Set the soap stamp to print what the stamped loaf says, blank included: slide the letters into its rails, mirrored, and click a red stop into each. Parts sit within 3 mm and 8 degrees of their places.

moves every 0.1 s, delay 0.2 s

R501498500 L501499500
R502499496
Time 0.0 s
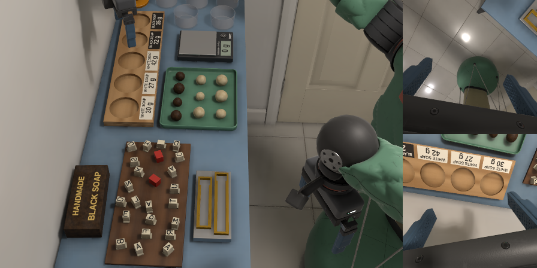C549 R454702513500600500534500406110e535668608 L553698369500600500466500594110e649663289

R503501489500501500500
R505505477500503500500
R506508465500504500500 L502499499
R507510455500504500500e482493469
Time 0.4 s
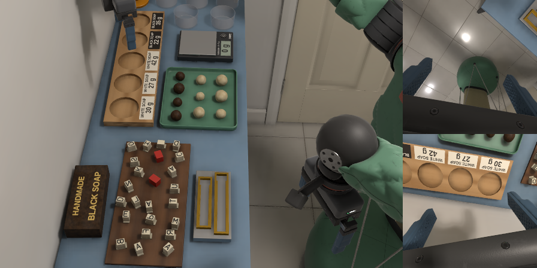C549 R455704508500600500532500405110e534667606 L553698369500600500466500594110e649663289

R508511449500505501500e480492464
R509511446500506501500e479492460
R510513446500506500500e479494458
R509513447499505500500e480496458
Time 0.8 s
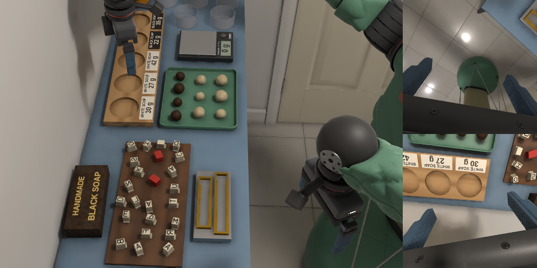C549 R456708491500600500526500404110e528665597 L553698368500600500466500594110e649663289

R508512447499505500500e480497455
R508512447500506500500e481498454
R509513447500506500500e482499452
R509513447499505500500e483501451
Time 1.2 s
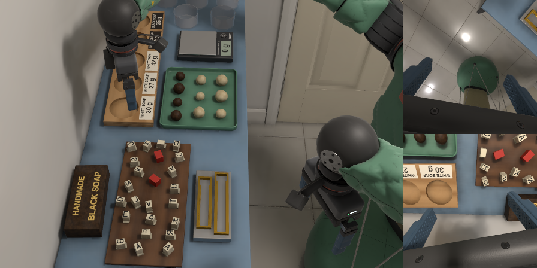C549 R459715465500600500517500401110e519661577 L553698368500600500466500594110e649663289

R508513448499505501500e485502451
R508512451500505501500e487502452
R508511454500505500500e488504453
R506508464499504500500e491505462
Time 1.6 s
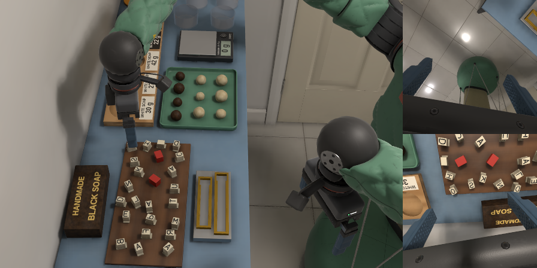C549 R462721442500600500509500400110e513660558 L553698368500600500466500594110e649663289

R505505476499503500500
R502501488
R501500497
R501499501
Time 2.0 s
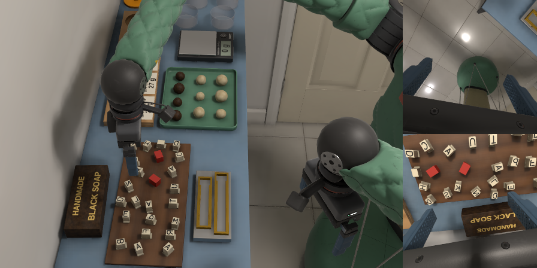C549 R463724430500600500505500400110e511660548 L553698368500600500466500594110e649663289

hold
hold
hold
hold
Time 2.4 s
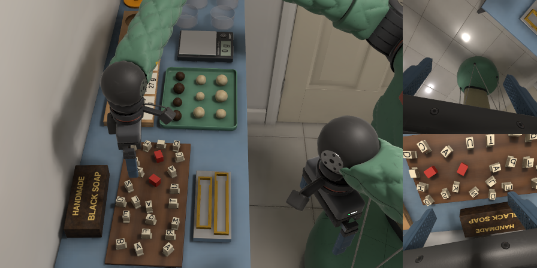C549 R463724430500600500505500400110e511660548 L554698368500600500466500594110e649663289

R501498502
R501497503
hold
hold
R501500500500500500460
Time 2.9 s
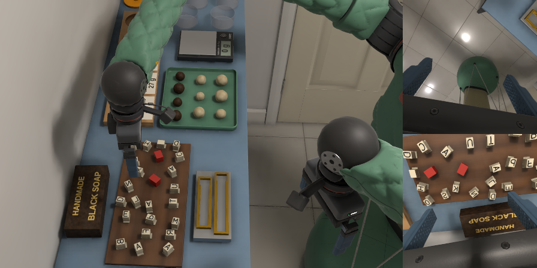C549 R463724430500600500505500400110e511660548 L554698368500600500466500594110e649663289

R500503497500500500460
R498508492500501500460
R496516484500502500460
R494523476500502500460
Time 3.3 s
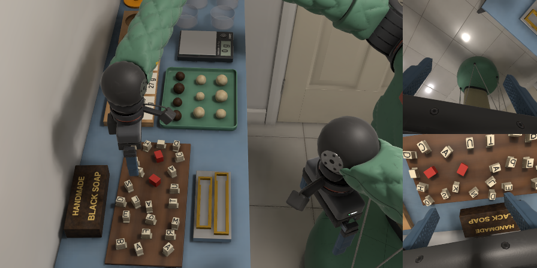C549 R463725429500600500505500400078e510661546 L554698368500600500466500594110e649663289

R493528471500503501460
R492531468500503501475e492519459
R492530469499503500500e493519459
R494524474499502500500
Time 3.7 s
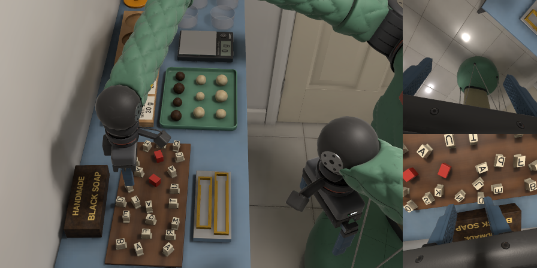C549 R460736418500600500501500400030e507667533 L553698368500600500466500594110e649663289

R496517481
R498510489500501501500
R499504496
R500501499
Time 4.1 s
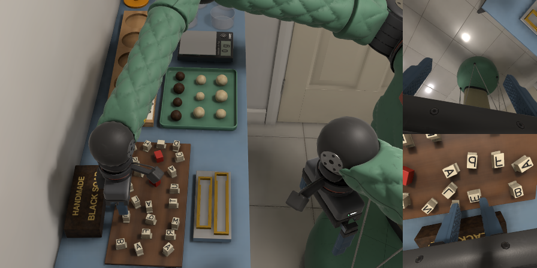C549 R457746408500600500498500400029e505671524 L553698368500600500466500594110e649663289

hold
hold
hold
R500505501
R500512502
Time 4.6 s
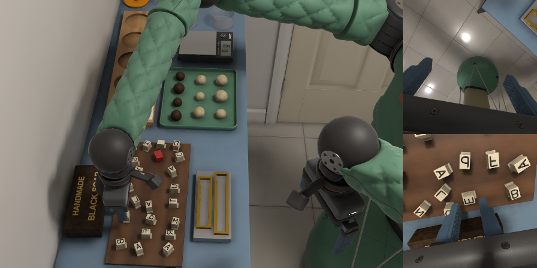C549 R457747407500600500498500400029e505671523 L554698368500600500466500594110e649663289

R500514502
R500511502
hold
R501500501
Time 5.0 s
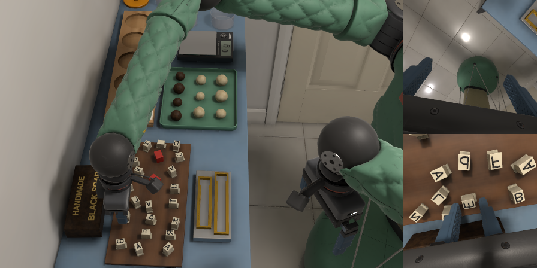C549 R456752407500600500498500400029e504674523 L553698368500600500466500594110e649663289

hold
R501498501499500500471
hold
hold
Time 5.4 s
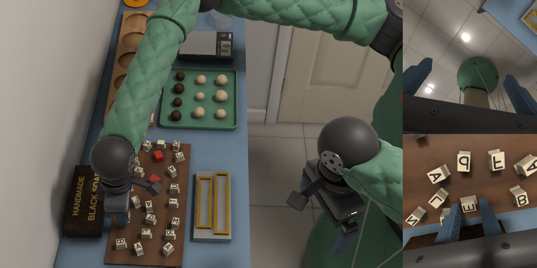C549 R457753407500600500498500400029e504674523 L554698368500600500466500594110e649663289

hold
hold
hold
hold
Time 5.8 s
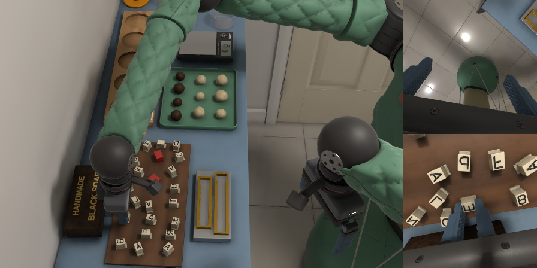C549 R456753407500600500498500400017e504675523 L554698368500600500466500594110e649663289

hold
R501486502
R501474502500501500500
R506470504500505500500
R513475507500511500500e503488500
R522482513500521500500e504485508
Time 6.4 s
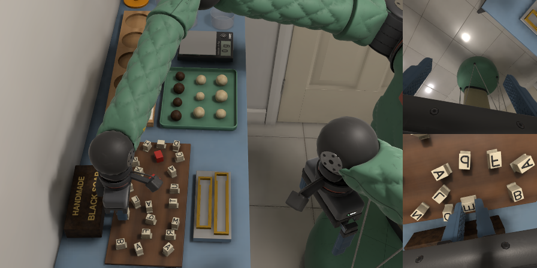C549 R456748407500600499497499400017e505672524 L553698368500600500466500594110e649663289

R530489518500530500500e505484514
R537496522500536499500e505486518
R541498523500539499500e506485519
R543498524500541499500e507484519
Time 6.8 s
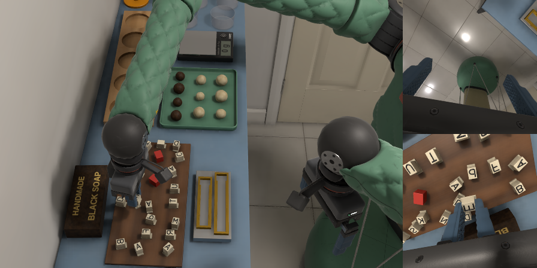C549 R467741413499600500462499407017e509662533 L554698368500600500466500594110e649663289

R543498524500541499500e508483518
R544499524500542499500e510481517
R542499523500540500500
R540499522500539500500
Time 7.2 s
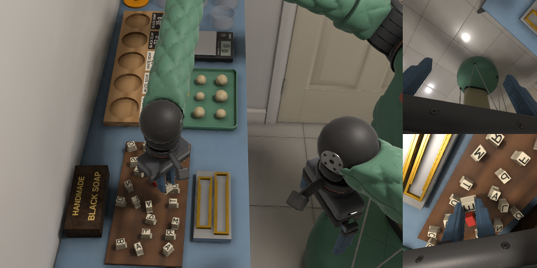C549 R485740422500600500417499445017e513652543 L554698368500600500466500594110e649663289

R534499519500533499500
R526501515500525499500e506490505
R517503511500516499500e503494500
R509506505500508500500
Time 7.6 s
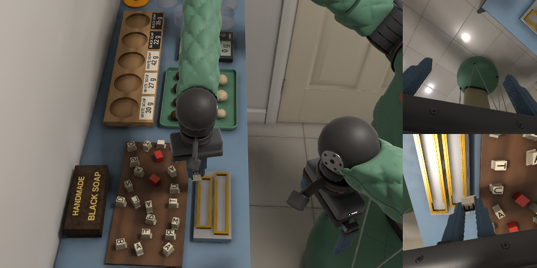C549 R501741430500600500400500494017e519644549 L554698368500600500466500594110e649663289

R503507502
R500506501
hold
hold
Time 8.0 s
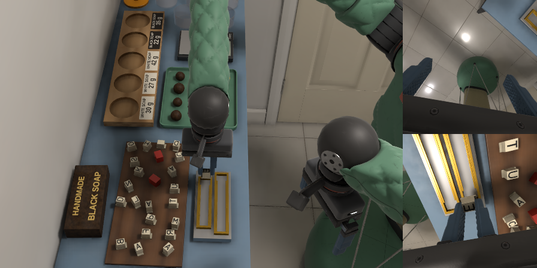C549 R504744431500600500400500505017e519644549 L553698368500600500466500594110e649663289

hold
hold
R501499501
hold
R501501502
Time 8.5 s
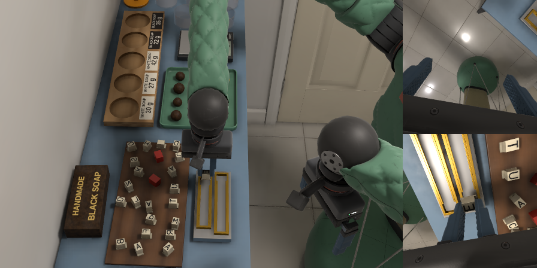C549 R504744431500600500400500505017e519644549 L554698368500600500466500594110e649663289

R500503502
R500505502
R500505502
R501505502
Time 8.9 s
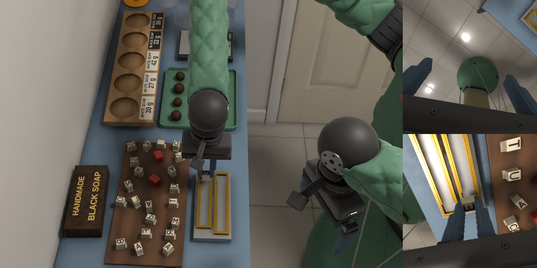C549 R504746431500600500400500505017e518645549 L554698368500600500466500594110e649663289

R501504502
R500504501
R500505501
R500505501
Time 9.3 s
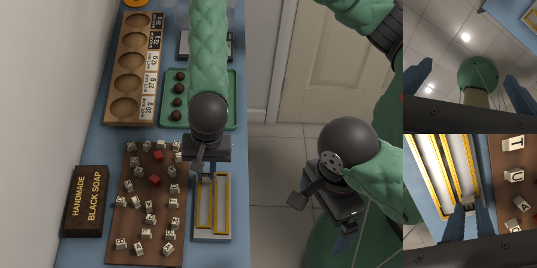C549 R504748432500600500400500505017e518646549 L554698368500600500466500594110e649663289

R501505501
R501503501
R501501500
R501500498
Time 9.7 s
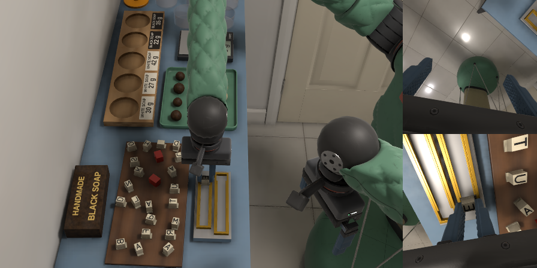C549 R504750431500600500400500505017e517647548 L553698368500600500466500594110e649663289

R501500496
R501500495
R501500494
R501500494
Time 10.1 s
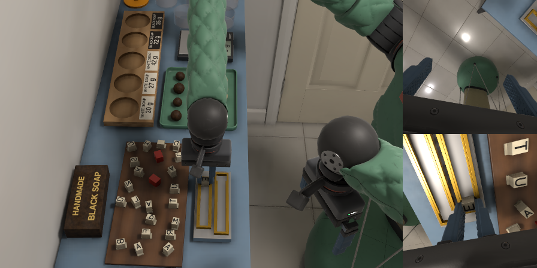C549 R504750430500600500400500505017e517647547 L554698368500600500466500594110e649663289

R501500495
R501500495500500499511
R501500496
hold
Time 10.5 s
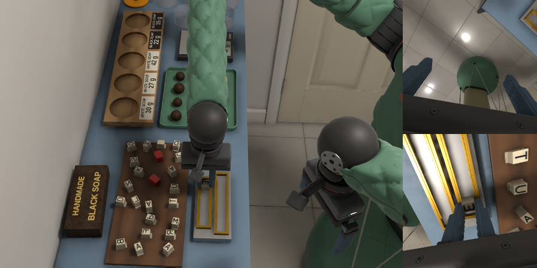C549 R504750428500600500400500505017e516647545 L554698368500600500466500594110e649663289

hold
hold
R500488502e501498497
R500480502e503494499
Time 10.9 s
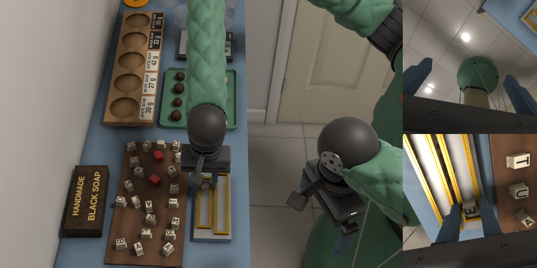C549 R504751427500600500400500505028e516648543 L554698368500600500466500594110e649663289

R499480504500505500500
R497488509500512500500
R492494516500523500500
R489498522500532500500e505494511
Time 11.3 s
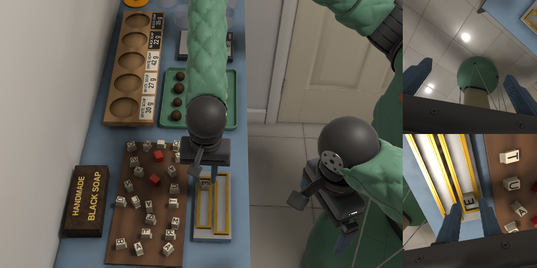C549 R503744428500600500401500513028e518644546 L554698368500600500466500594110e649663289

R486498527500540500500e504498516
R486498530500544500500e500508523
R485499531500545501500e495520528
R484499530500545501500e496518526
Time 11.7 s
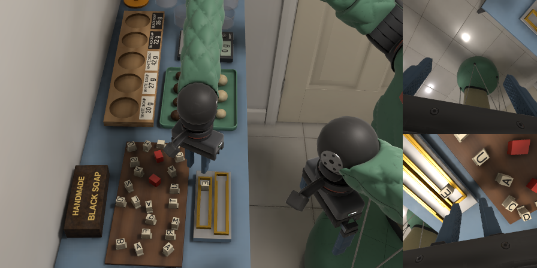C549 R498744439501600500422501563028e521642555 L554698368500600500466500594110e649663289

R484499530500545500500e497519526
R485499530500545500500e499515524
R487500528500541500500e498518522
R488499524500537500500e497518519
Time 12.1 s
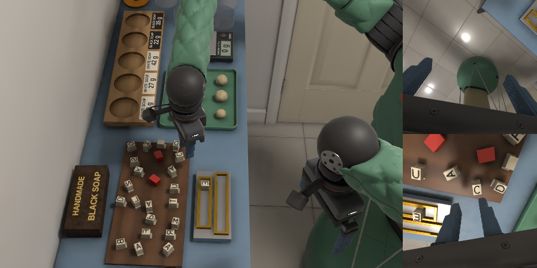C549 R491744451500600499478501598028e521649568 L553698368500600500466500594110e649663289

R492506518500527500500e496516510
R494511512500517500500e497508502
R498509506501508500500e496505496
Re496504495
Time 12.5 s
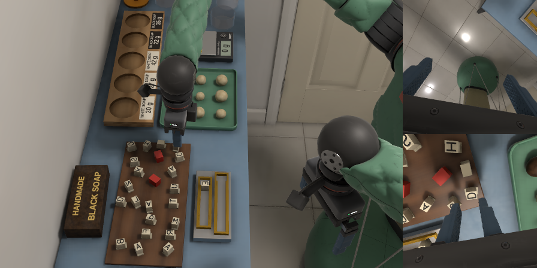C549 R487747459500600499519501598028e522653576 L553698368500600500466500594110e649663289

R501499501500500500500
hold
R501500501
R501504500500502500500
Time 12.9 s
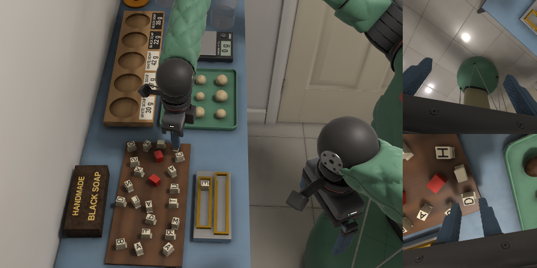C549 R487748460500600500522500598028e522654576 L554698368500600500466500594110e649663289

R501509500500503500500
R500511500
R500510501e492514497
Re493513498
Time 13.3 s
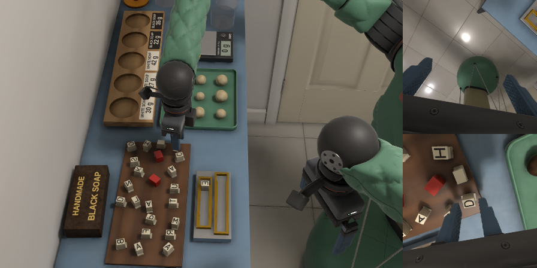C549 R487751459500600500524500597028e521655575 L553698368500600500466500594110e649663289

R501501501
hold
R501498501500500500472
R501498501
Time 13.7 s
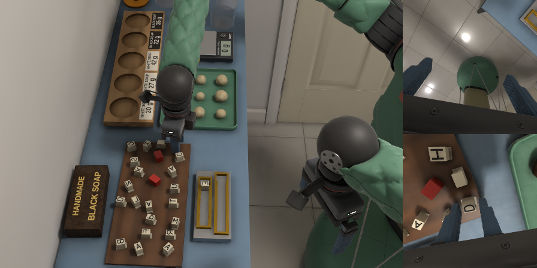C549 R487753459500600500524500597028e520658575 L553698368500600500466500594110e649663289

hold
hold
hold
hold
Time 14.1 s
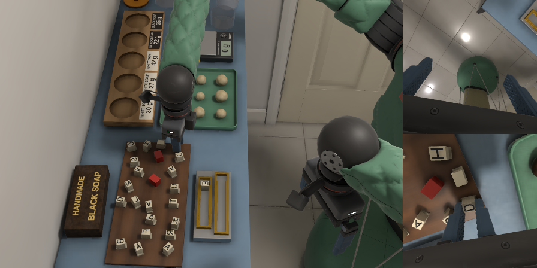C549 R487753459500600500524500597017e520658575 L554698368500600500466500594110e649663289

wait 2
R501486501
R501474500499499500500
R503470498499495500500
R505475495500488500500
R508482488500477500500e496498486
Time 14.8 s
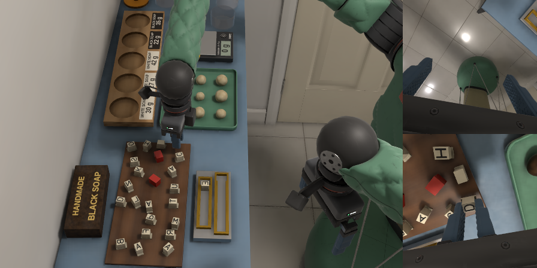C549 R487746459500600499523501597017e521656577 L553698368500600500466500594110e649663289

R512491483500467500500e493501481
R515496478500460501500
R516498476500456501500
R517499476500455500500
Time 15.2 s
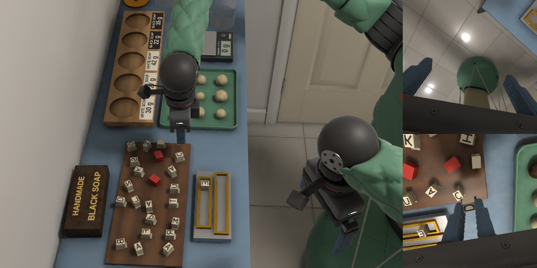C549 R491740453500600500485500599017e520655572 L553698368500600500466500594110e649663289

R517499477500455500500e488510477
R517499477499455500500e489509476
R517498476499454500500e489510475
R515499478500458500500e489513476
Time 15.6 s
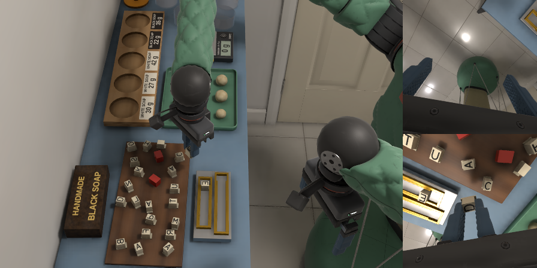C549 R497740442500600500427500568017e515658564 L553698368500600500466500594110e649663289

R514499481500462500500e491511478
R510501487500472500500e493509483
R507504492499483500500e494509488
R504507497499491500500
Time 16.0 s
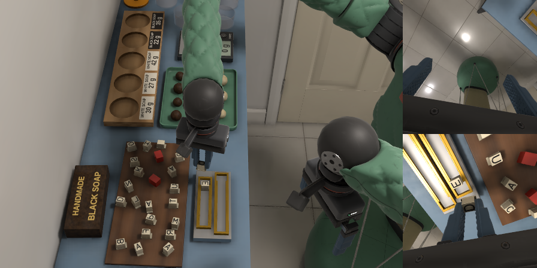C549 R503740433500600500401500516017e512661556 L553698368500600500466500594110e649663289

R502508500
R500506501
hold
hold
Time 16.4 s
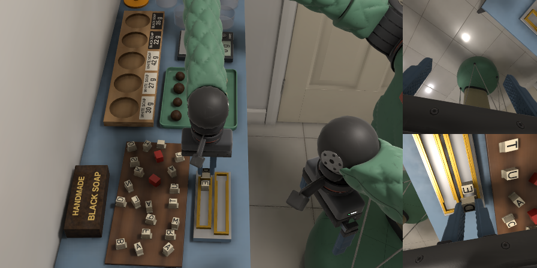C549 R504743431500600499400500504017e511662555 L554698368500600500466500594110e649663289

hold
hold
R501501502
R501503502
R500505501
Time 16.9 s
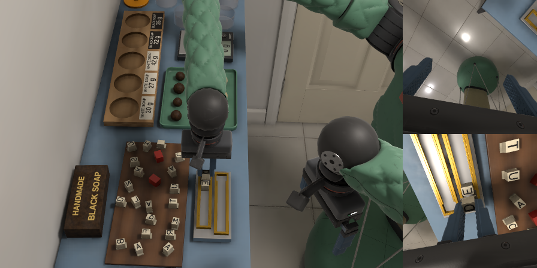C549 R504744431500600500400500504017e511663555 L554698368500600500466500594110e649663289

R500504501
R501504501
R501504501500500500500
R501505501
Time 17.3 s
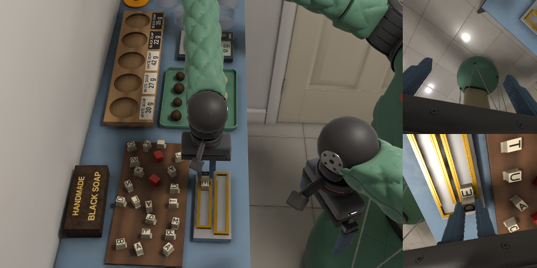C549 R504747431500600500400500504017e511664555 L553698368500600500466500594110e649663289

R500505501
R500504501
R501505501
R501504501
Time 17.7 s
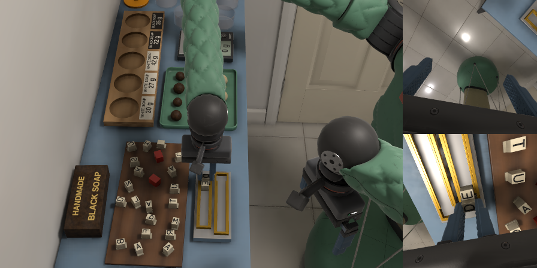C549 R504749431500600500400500505017e510665555 L554698368500600500466500594110e649663289

R501502500
R501500498
R501500495
R501500494
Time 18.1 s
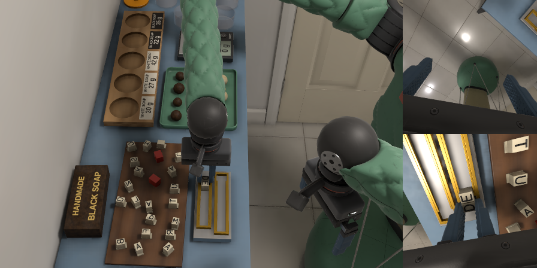C549 R504750431500600500400500505017e510666554 L554698368500600500466500594110e649663289

R501499495
R501499495
R501499495
R501499495500500500511
